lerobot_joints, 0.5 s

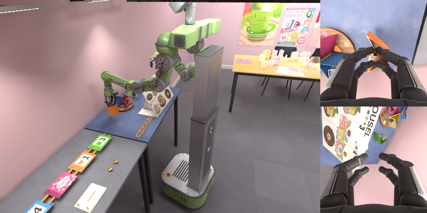R joints -2 -29 71 107 106 164 74, 456 -177 362, 51 4 -86, 70 56 45, 24, tips 18 -20 147, 18 20 146, -18 20 146, -18 -20 146. L joints 6 19 42 41 136 125 45, 608 252 143, 2 0 -100, -9 100 0, 0, tips 18 10 145, 18 -5 145, -18 -5 145, -18 10 145. Torso joints 835. Base. Camera -522 1150 952, 49 -69 -53, -83 -55 -4
{"right_j1.pos": -2.4, "right_j2.pos": -28.9, "right_j3.pos": 70.9, "right_j4.pos": 107.4, "right_j5.pos": 106.3, "right_j6.pos": 164.5, "right_j7.pos": 74.0, "right_grip.pos": 19, "right_thumb_x.pos": 18.4, "right_thumb_y.pos": -19.8, "right_thumb_z.pos": 146.7, "right_index_x.pos": 18.4, "right_index_y.pos": 19.8, "right_index_z.pos": 146.4, "right_middle_x.pos": -18.4, "right_middle_y.pos": 20.0, "right_middle_z.pos": 146.5, "right_ring_x.pos": -18.4, "right_ring_y.pos": -19.9, "right_ring_z.pos": 146.3, "left_j1.pos": 5.9, "left_j2.pos": 18.5, "left_j3.pos": 41.8, "left_j4.pos": 41.1, "left_j5.pos": 136.4, "left_j6.pos": 124.7, "left_j7.pos": 45.5, "left_grip.pos": 0, "left_thumb_x.pos": 18.5, "left_thumb_y.pos": 10.3, "left_thumb_z.pos": 145.2, "left_index_x.pos": 18.4, "left_index_y.pos": -4.5, "left_index_z.pos": 145.0, "left_middle_x.pos": -18.4, "left_middle_y.pos": -4.7, "left_middle_z.pos": 145.0, "left_ring_x.pos": -18.4, "left_ring_y.pos": 10.2, "left_ring_z.pos": 145.1, "t1.pos": 835.5, "forward.pos": 0.0, "left.pos": 0.0, "turn_left.pos": 0.0}

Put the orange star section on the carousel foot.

{"right_j1.pos": -2.4, "right_j2.pos": -28.0, "right_j3.pos": 68.9, "right_j4.pos": 108.5, "right_j5.pos": 106.1, "right_j6.pos": 164.7, "right_j7.pos": 73.8, "right_grip.pos": 19, "right_thumb_x.pos": 18.4, "right_thumb_y.pos": -20.0, "right_thumb_z.pos": 146.2, "right_index_x.pos": 18.4, "right_index_y.pos": 20.1, "right_index_z.pos": 146.5, "right_middle_x.pos": -18.4, "right_middle_y.pos": 20.3, "right_middle_z.pos": 146.5, "right_ring_x.pos": -18.4, "right_ring_y.pos": -20.8, "right_ring_z.pos": 146.6, "left_j1.pos": 3.7, "left_j2.pos": 13.9, "left_j3.pos": 52.3, "left_j4.pos": 36.8, "left_j5.pos": 135.0, "left_j6.pos": 127.2, "left_j7.pos": 5.6, "left_grip.pos": 0, "left_thumb_x.pos": 18.3, "left_thumb_y.pos": 4.9, "left_thumb_z.pos": 143.1, "left_index_x.pos": 18.4, "left_index_y.pos": 4.0, "left_index_z.pos": 141.2, "left_middle_x.pos": -18.4, "left_middle_y.pos": 5.2, "left_middle_z.pos": 140.1, "left_ring_x.pos": -18.4, "left_ring_y.pos": 0.7, "left_ring_z.pos": 141.3, "t1.pos": 839.1, "forward.pos": 0.1, "left.pos": 0.0, "turn_left.pos": 0.0}
